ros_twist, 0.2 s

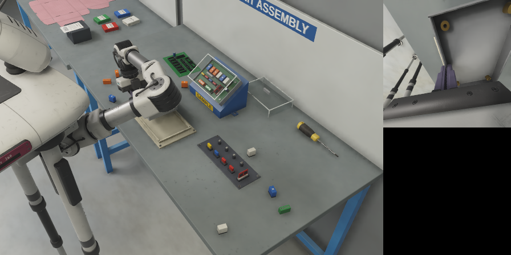R 593 35 82, -9 -25 -96, 95 -32 -1, 2. Base. Camera -196 -886 1044, 57 46 -68, 62 -78 -1

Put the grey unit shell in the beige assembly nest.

twist: {linear: {x: -0.002, y: 0.006, z: -0.034}, angular: {x: 0.00, y: 0.00, z: 0.00}}
gripper: {position: 0.000}
cmd_vel: {linear: {x: 0.000, y: 0.000}, angular: {z: 0.00}}
